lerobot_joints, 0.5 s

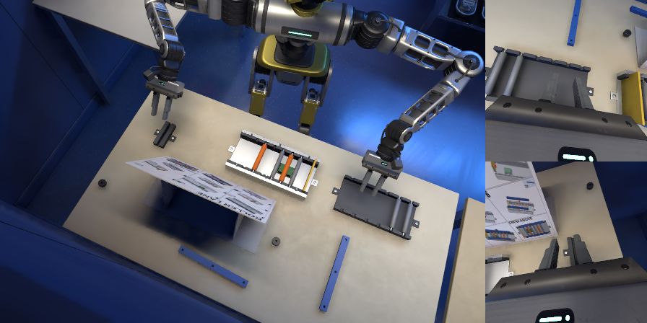R joints 108 103 -109 135 -127 61 51, 403 -403 1002, 70 -13 -70, -18 -98 0, 30. L joints 76 79 -90 118 -128 41 43, 499 317 938, 69 -15 -70, -21 -98 0, 29. Torso joints 406. Base. Camera 927 -18 1979, -39 -7 -92, -21 98 1
{"right_j1.pos": 108.3, "right_j2.pos": 103.2, "right_j3.pos": -108.7, "right_j4.pos": 135.4, "right_j5.pos": -127.3, "right_j6.pos": 60.6, "right_j7.pos": 51.4, "right_grip.pos": 27, "left_j1.pos": 76.0, "left_j2.pos": 79.1, "left_j3.pos": -89.8, "left_j4.pos": 117.6, "left_j5.pos": -128.2, "left_j6.pos": 41.3, "left_j7.pos": 43.1, "left_grip.pos": 26, "t1.pos": 406.3, "forward.pos": 0.0, "left.pos": 0.0, "turn_left.pos": 0.0}

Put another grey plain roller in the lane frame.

{"right_j1.pos": 108.3, "right_j2.pos": 103.2, "right_j3.pos": -108.7, "right_j4.pos": 135.4, "right_j5.pos": -127.3, "right_j6.pos": 60.7, "right_j7.pos": 51.4, "right_grip.pos": 27, "left_j1.pos": 74.6, "left_j2.pos": 83.8, "left_j3.pos": -88.9, "left_j4.pos": 99.5, "left_j5.pos": -99.9, "left_j6.pos": 31.2, "left_j7.pos": 8.0, "left_grip.pos": 26, "t1.pos": 406.2, "forward.pos": 0.0, "left.pos": 0.0, "turn_left.pos": 0.0}
